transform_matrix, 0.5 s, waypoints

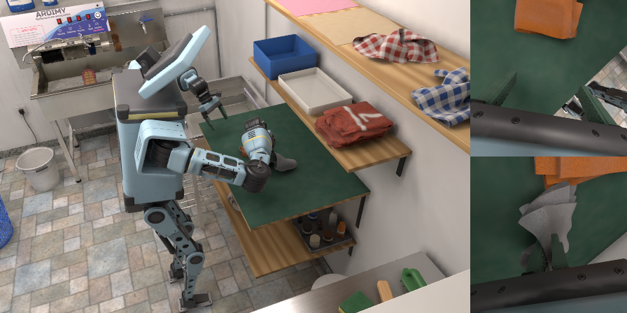R 488 -85 955, 41 -1 -91, 59 77 26, 11. L 321 211 997, 34 -41 -85, -77 -64 0, 101. Base. Camera -31 -1358 2092, 20 75 -64, 95 -30 -5
right matrix: -0.701 0.585 0.407 0.488 0.639 0.769 -0.006 -0.085 -0.317 0.256 -0.913 0.955; gripper: 0.011
left matrix: 0.541 -0.770 0.339 0.321 -0.649 -0.638 -0.413 0.211 0.534 0.003 -0.845 0.997; gripper: 0.101
base: 0.000 0.000 0.000

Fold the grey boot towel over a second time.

right matrix: -0.695 0.457 0.555 0.486 0.478 0.871 -0.118 -0.063 -0.538 0.183 -0.823 0.984; gripper: 0.008
left matrix: 0.541 -0.770 0.339 0.320 -0.649 -0.638 -0.413 0.211 0.534 0.004 -0.845 0.997
